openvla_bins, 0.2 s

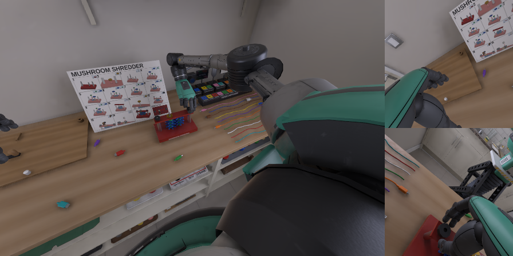R -17 -100 641, -4 67 74, 47 67 -58, 30, tips 14 23 125, 24 68 126, 6 67 125, -11 43 56, -22 42 51. L -440 29 301, -2 68 74, 60 60 -53, 96, tips 15 12 123, 21 -106 124, 4 -106 125, -13 -107 122, -28 -104 102. Base. Head -37 46. Camera 530, 2 -68 -74

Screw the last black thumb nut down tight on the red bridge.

128 128 128 131 74 69 95 128 128 128 128 129 128 128 129 128 128 127 131 128 127 131 128 128 128 128 128 128 255 128 128 128 128 128 128 128 128 128 128 128 128 128 128 128 128 128 128 128 128
